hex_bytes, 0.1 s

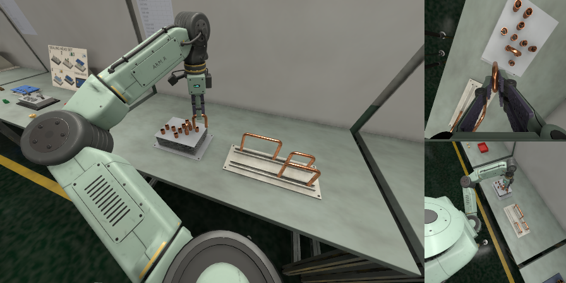R -49 292 450, 1 100 0, -12 0 99, 12. Base. Camera 491, 0 70 72, 100 0 0

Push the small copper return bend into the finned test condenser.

8D88BD7B47F280674CFFF800800800
